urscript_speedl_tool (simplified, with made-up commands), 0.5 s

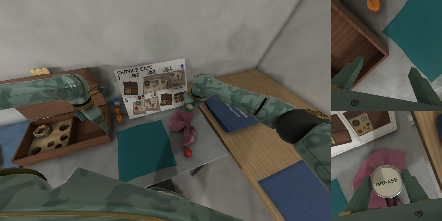R 138 481 423, -4 95 31, 99 -1 17, 52. L -299 440 277, -1 100 -1, 77 0 -64, 81. Base. Head 14 52. Camera 610, 0 78 62, 100 0 0

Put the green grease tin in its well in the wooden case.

right: speedl(in_tool([0.000, -0.001, 0.000, 0.00, 0.00, 0.00]), a=5)
right: rq_move(158)
left: speedl(in_tool([0.000, 0.000, 0.000, 0.00, 0.00, 0.00]), a=5)
left: rq_move(67)
set_base([-0.001, 0.043, 0.144])
set_head([0.00, 0.00])
